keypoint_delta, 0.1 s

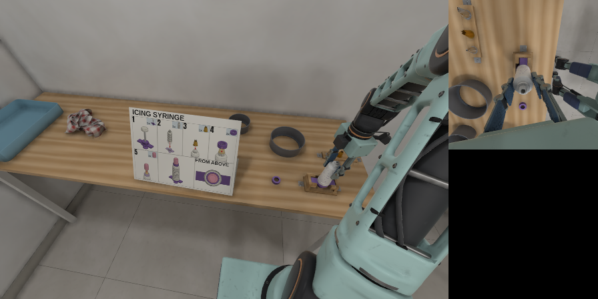R 393 570 401, 0 100 0, 13 0 -99, 44. Base. Camera 699, 0 76 65, 100 0 0

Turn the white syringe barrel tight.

R500501500508500492492500508 B500500500
